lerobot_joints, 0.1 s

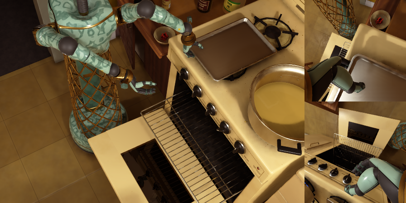R joints 126 -15 45 93 -19 6 160, 404 194 709, 37 93 -4, -1 -4 -100, 38, tips 13 14 104, 17 65 105, 4 64 105. L joints 142 2 -56 113 -140 32 3, 276 471 699, 13 80 -58, 9 58 81, 32, tips 12 -18 104, 18 -62 105, 4 -62 105. Torso joints 731. Camera 1214 -192 2097, -46 22 -86, 36 93 4
{"right_j1.pos": 126.1, "right_j2.pos": -14.6, "right_j3.pos": 44.9, "right_j4.pos": 92.9, "right_j5.pos": -19.0, "right_j6.pos": 6.4, "right_j7.pos": 159.7, "right_grip.pos": 47, "right_thumb_x.pos": 13.0, "right_thumb_y.pos": 14.0, "right_thumb_z.pos": 104.2, "right_index_x.pos": 17.4, "right_index_y.pos": 64.7, "right_index_z.pos": 105.4, "right_middle_x.pos": 3.7, "right_middle_y.pos": 64.3, "right_middle_z.pos": 105.3, "left_j1.pos": 141.6, "left_j2.pos": 2.3, "left_j3.pos": -55.7, "left_j4.pos": 112.8, "left_j5.pos": -140.4, "left_j6.pos": 32.0, "left_j7.pos": 3.1, "left_grip.pos": 39, "left_thumb_x.pos": 12.3, "left_thumb_y.pos": -17.6, "left_thumb_z.pos": 104.4, "left_index_x.pos": 17.5, "left_index_y.pos": -61.7, "left_index_z.pos": 105.3, "left_middle_x.pos": 3.7, "left_middle_y.pos": -61.9, "left_middle_z.pos": 105.5, "t1.pos": 730.7}

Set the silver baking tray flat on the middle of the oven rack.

{"right_j1.pos": 126.1, "right_j2.pos": -14.7, "right_j3.pos": 44.9, "right_j4.pos": 92.8, "right_j5.pos": -19.0, "right_j6.pos": 6.4, "right_j7.pos": 159.7, "right_grip.pos": 48, "right_thumb_x.pos": 13.2, "right_thumb_y.pos": 13.6, "right_thumb_z.pos": 104.2, "right_index_x.pos": 17.4, "right_index_y.pos": 64.9, "right_index_z.pos": 105.4, "right_middle_x.pos": 3.7, "right_middle_y.pos": 64.2, "right_middle_z.pos": 105.4, "left_j1.pos": 141.8, "left_j2.pos": 1.9, "left_j3.pos": -55.4, "left_j4.pos": 113.7, "left_j5.pos": -139.9, "left_j6.pos": 30.4, "left_j7.pos": 2.8, "left_grip.pos": 40, "left_thumb_x.pos": 12.2, "left_thumb_y.pos": -17.7, "left_thumb_z.pos": 104.4, "left_index_x.pos": 17.5, "left_index_y.pos": -61.8, "left_index_z.pos": 105.3, "left_middle_x.pos": 3.7, "left_middle_y.pos": -61.2, "left_middle_z.pos": 104.8, "t1.pos": 730.7}
